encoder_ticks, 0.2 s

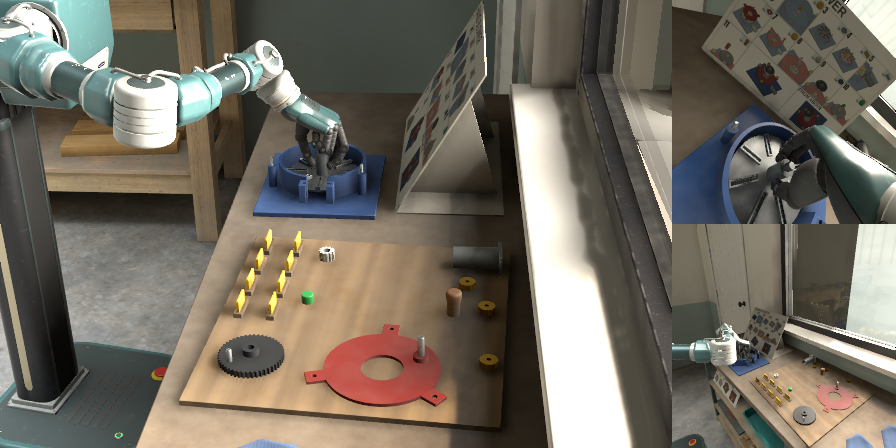R joints 86 27 -95 107 48 -72 74, 545 50 50, 2 0 -100, 97 25 2, 20, tips 15 29 124, 24 65 126, 6 63 125, -10 43 56, -22 42 51. Torso joints 600. Base. Camera 1097 -1705 906, -25 84 -47, 96 27 -3
3028,2352,964,3270,2591,1234,2895,20,15,29,124,24,65,126,6,63,125,-10,43,56,-22,42,51,600,0,0,2048

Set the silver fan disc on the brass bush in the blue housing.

3028,2352,964,3268,2591,1235,2894,34,15,21,124,24,72,126,5,71,125,-10,42,58,-21,41,51,600,0,0,2048
